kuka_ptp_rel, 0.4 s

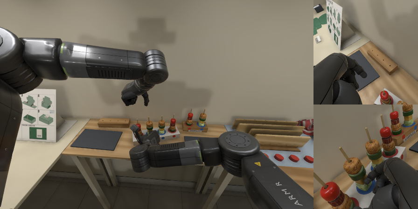R joints 80 -4 -106 88 -163 88 -5, 524 146 69, 62 55 -56, 66 -75 0, 30, tips 15 16 124, 15 77 126, 6 44 74, -10 40 66, -22 39 59. L joints 128 23 -113 97 88 -102 151, 508 166 281, 34 -5 -94, -15 -99 0, 36, tips 15 -12 124, 15 -82 126, 6 -44 74, -10 -40 66, -22 -39 59. Torso joints 335. Base. Camera 89 16 548, 83 14 -54, 16 -99 0

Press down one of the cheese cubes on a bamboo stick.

R: PTP_REL {A1 0.03, A2 -0.30, A3 0.09, A4 -0.21, A5 0.10, A6 0.09, A7 -0.06}
R: GRIP(29.2)
L: GRIP(36.9)
